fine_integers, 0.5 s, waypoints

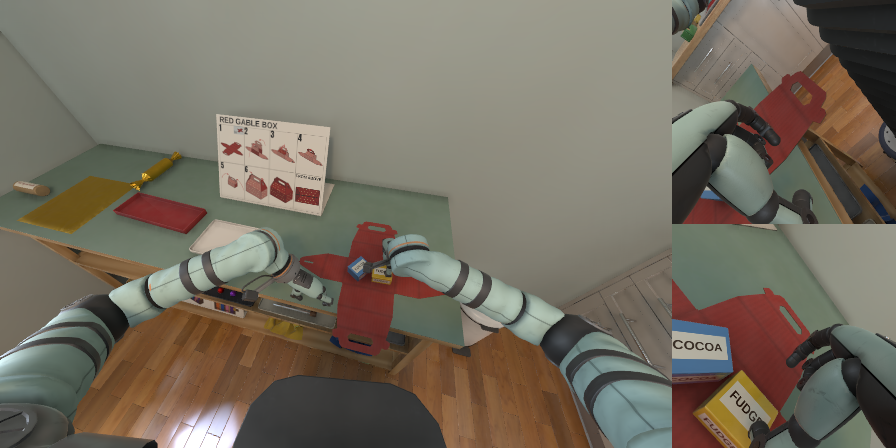R 465 -102 54, 0 0 -100, 100 0 0, 40, tips 13 4 96, 13 75 98, 5 38 58. L 335 86 56, 0 0 -100, 15 99 0, 32, tips 13 -9 93, 13 -71 94, 5 -37 62. Base. Head 4 44. Camera 116 8 596, 66 5 -75, 8 -100 0
46513,-10162,5361,22203,22213,-26,4044,1319,364,9644,1306,7508,9774,522,3827,5845,33471,8566,5641,-2402,-31311,5,3241,1282,-870,9305,1255,-7071,9403,534,-3671,6167,0,0,0,770,7613

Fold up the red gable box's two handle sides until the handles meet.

52000,-11535,5559,17594,26087,-8,4026,1310,349,9632,1310,7523,9799,522,3686,6192,28233,1216,3165,-2397,-31303,-16,2766,1287,-870,9218,1265,-6913,9159,433,-3669,6223,-6,-14,0,774,7611
